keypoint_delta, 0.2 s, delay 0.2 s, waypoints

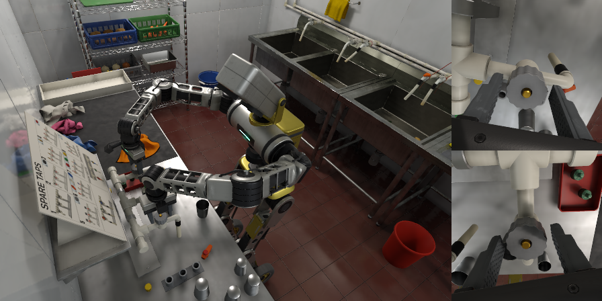R -312 865 803, 0 100 0, -67 0 74, 56. L -173 865 571, 0 100 1, 87 0 50, 56. Base. Camera 1095, 5 68 73, 100 -7 0

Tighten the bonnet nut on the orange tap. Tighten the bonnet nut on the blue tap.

R500500500465500538535500462 L500501500454500474544500526 B500500500
